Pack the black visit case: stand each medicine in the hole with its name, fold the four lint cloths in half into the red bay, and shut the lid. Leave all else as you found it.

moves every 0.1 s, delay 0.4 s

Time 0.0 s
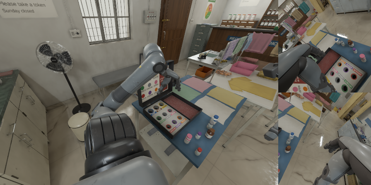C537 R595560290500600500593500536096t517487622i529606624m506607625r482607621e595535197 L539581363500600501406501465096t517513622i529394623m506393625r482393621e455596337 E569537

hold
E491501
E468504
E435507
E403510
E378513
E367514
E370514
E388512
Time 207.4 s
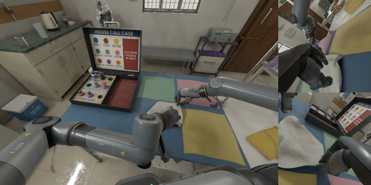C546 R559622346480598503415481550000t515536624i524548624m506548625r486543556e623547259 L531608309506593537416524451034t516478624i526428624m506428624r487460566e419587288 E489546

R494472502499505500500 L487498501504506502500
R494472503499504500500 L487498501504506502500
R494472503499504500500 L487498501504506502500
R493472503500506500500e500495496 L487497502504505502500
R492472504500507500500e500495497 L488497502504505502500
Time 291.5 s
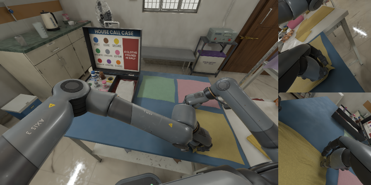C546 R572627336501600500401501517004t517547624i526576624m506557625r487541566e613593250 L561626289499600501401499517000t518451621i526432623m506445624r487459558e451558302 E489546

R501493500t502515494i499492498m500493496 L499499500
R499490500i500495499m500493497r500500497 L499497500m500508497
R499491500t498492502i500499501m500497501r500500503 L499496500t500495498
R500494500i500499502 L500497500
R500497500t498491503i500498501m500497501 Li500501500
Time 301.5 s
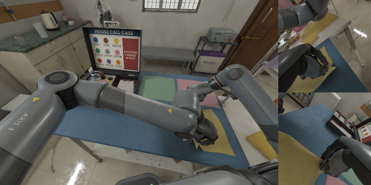C546 R569610336500600500401500517000t518540622i524555625m506553623r486543556e615590254 L559610290500600500401500517000t519447620i525432624m506452623r486458556e446552303 E489546

hold
hold
hold
hold
hold
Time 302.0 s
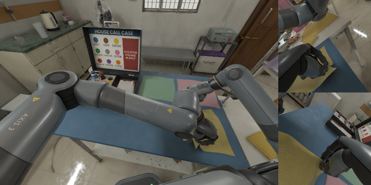C546 R569610336500600500401500517000t518540622i524555625m506553623r486543556e615590254 L559610290500600500401500517000t519447620i525432624m506452623r486458556e446552303 E489546

hold
hold
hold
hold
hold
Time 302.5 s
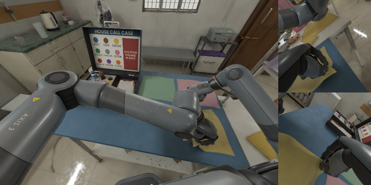C546 R569610336500600500401500517000t518540622i524555625m506553623r486543556e615590254 L559610290500600500401500517000t519447620i525432624m506452623r486458556e446552303 E489546

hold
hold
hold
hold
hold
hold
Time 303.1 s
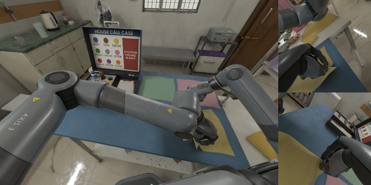C546 R569610336500600500401500517000t518540622i524555625m506553623r486543556e615590254 L559610290500600500401500517000t519447620i525432624m506452623r486458556e446552303 E489546

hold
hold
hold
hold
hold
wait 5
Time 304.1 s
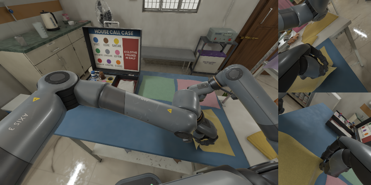C546 R569610336500600500401500517000t518540622i524555625m506553623r486543556e615590254 L559610290500600500401500517000t519446620i525432624m506452623r486458556e446552303 E489546

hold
R498492502 L497492501
R495483504 L495483502500499500500
R493475505 L493476503
R492471506 L492471502500499500500
R491469507 L492470504e492481499
R491469508 L492470505500499500500e490484499
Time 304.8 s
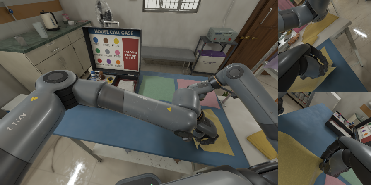C546 R568608336500600500401500517000t518540622i524555625m506553623r486543556e615589255 L558607290500600500401500517000t519446620i525432624m506452623r486458556e445551303 E489546

R490470509500501500500 L490470507501498500500e490488499
R489471510501501500500 L489471509502499500500e489487498
R488472510501501500500 L488473509502500500500
R488472512501502500500 L488472510502500500500
R487474515502502500500 L487473514503500500500
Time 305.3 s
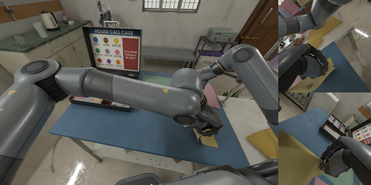C546 R564592340500600500401500517000t518540622i524555625m506553623r486543556e616584264 L554592293501600500401501514000t519446620i525432624m506452623r486458556e440544302 E489546

R484477517 L485477516503500500500
R483481520502501501500 L483482520503500500500
R482487523503502501500 L482487523502500500500
R482492525504502502500 L481492525502500500500
R482496526504502502500 L482496526502500500500
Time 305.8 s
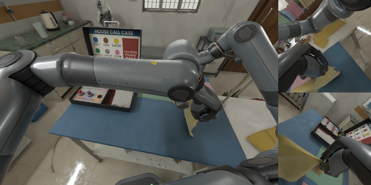C546 R557576347501600502402500520000t518540622i524555625m506553623r486543556e615575276 L547576299501600505401500514000t519446620i525432624m506452623r486458556e434537301 E489546

R481498526504502502500 L482498526502500500500e487502497
R481500526503501502500 L482500526502500500500e488502497
R482500527503501502500 L481500527502500500500e488503497
R482500527504501501500 L481500526502500500500e489504497
R480500526504502501500 L481500526503500500500e490504497
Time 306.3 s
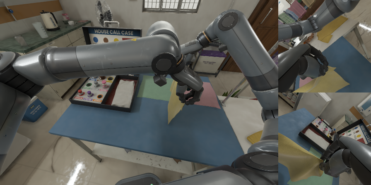C546 R547571361499600507403497523000t518540622i524555625m506553623r486543556e610569288 L537571313502600509401500514000t519446620i525433624m506452623r486458556e426538300 E489546

R480501525504502502500 L480501525503500499500e488504496
R479501524504502502500 L478501524502500499500
R477502523504502501500 L477501522502500500500
R475503521504502500500 L476502521503500500500
R473503519503502500500 L474503519
